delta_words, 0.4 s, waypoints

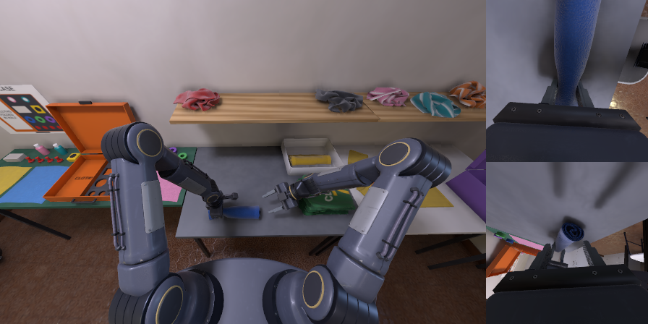R 117 688 358, -73 68 -4, 34 32 -88, 63. L -105 750 345, 10 99 7, 4 7 -100, 34. Base. Head 0 48. Camera 773, 0 74 67, 100 0 0

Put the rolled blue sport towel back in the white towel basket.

R left 7 up 6 tipaway 29 ccw 30 tipright 1 open 4 L right 0 close 1 B500500500 E501500
